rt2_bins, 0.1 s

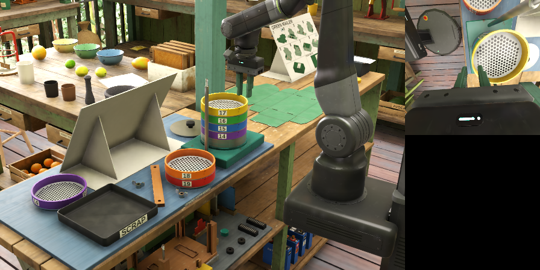R 433 -131 245, 0 0 -100, 100 -7 0, 24. Camera -261 1218 796, 49 -77 -42, -84 -54 0

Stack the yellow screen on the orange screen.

0 128 128 128 128 128 128 198
